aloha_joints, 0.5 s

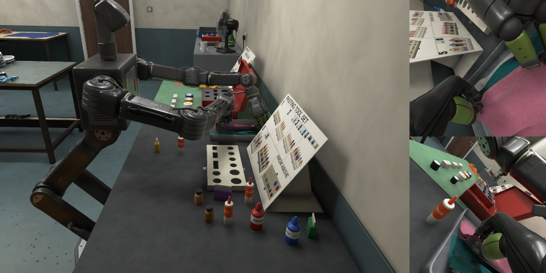R joints 77 11 -88 79 97 -36 -37, 486 155 57, 15 26 -95, -4 96 26, 0, tips 15 44 122, 21 59 125, 4 57 124, -12 54 122, -27 55 109. L joints 74 22 -64 54 78 -69 -68, 664 156 58, 34 26 -90, -9 96 25, 0, tips 16 -46 121, 21 -60 124, 4 -58 124, -12 -56 122, -28 -59 109. Torso joints 357. Base. Camera 372 -1128 620, 2 90 -44, 100 -1 2
[1.297, 0.386, -1.123, 0.944, 1.354, -1.207, -1.193, 0.00, 0.016, -0.046, 0.121, 0.021, -0.060, 0.124, 0.004, -0.058, 0.124, -0.012, -0.056, 0.122, -0.028, -0.059, 0.109, 1.336, 0.196, -1.542, 1.383, 1.698, -0.635, -0.646, 0.00, 0.015, 0.044, 0.122, 0.021, 0.059, 0.125, 0.004, 0.057, 0.124, -0.012, 0.054, 0.122, -0.027, 0.055, 0.109, 0.357, 0.000, 0.000, 0.000]

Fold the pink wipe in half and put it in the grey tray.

[1.298, 0.378, -1.129, 0.941, 1.343, -1.204, -1.179, 0.01, 0.016, -0.046, 0.122, 0.021, -0.057, 0.123, 0.004, -0.058, 0.124, -0.012, -0.057, 0.122, -0.028, -0.060, 0.109, 1.327, 0.209, -1.540, 1.395, 1.693, -0.620, -0.648, 0.00, 0.015, 0.039, 0.123, 0.021, 0.057, 0.125, 0.004, 0.058, 0.125, -0.013, 0.058, 0.122, -0.027, 0.060, 0.109, 0.357, 0.000, 0.000, 0.000]
